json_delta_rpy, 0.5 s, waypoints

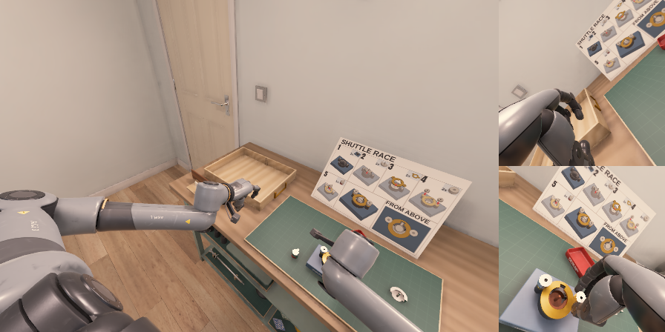R 528 -58 875, 0 0 -100, 92 -38 0, 15, tips 17 31 124, 25 63 125, 6 62 125, -13 40 67. L 558 304 926, 34 6 -94, -92 21 -32, 20, tips 17 -21 108, 26 -72 109, 6 -44 75, -13 -40 66. Camera 127 44 1440, 71 41 -57, 50 -87 0

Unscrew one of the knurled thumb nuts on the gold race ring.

{"right": {"position": {"x": -1.1, "y": 0.1, "z": -0.2}, "rotation": {"roll": -0.1, "pitch": 0.2, "yaw": 18.1}, "grip": 0.00, "thumb": {"thumb_x": 3.1, "thumb_y": 24.4, "thumb_z": -9.2}, "index": {"index_x": -1.0, "index_y": -13.0, "index_z": -5.0}, "middle": {"middle_x": 0.0, "middle_y": -10.8, "middle_z": -5.8}, "ring": {"ring_x": -0.1, "ring_y": 0.0, "ring_z": -5.6}}, "left": {"position": {"x": 0.0, "y": 0.2, "z": -0.2}, "thumb": {"thumb_x": 0.0, "thumb_y": 0.5, "thumb_z": 0.0}, "index": {"index_x": 0.1, "index_y": 0.0, "index_z": 0.0}, "middle": {"middle_x": 0.0, "middle_y": 0.0, "middle_z": 0.1}, "ring": {"ring_x": -0.1, "ring_y": -0.3, "ring_z": -0.2}}}
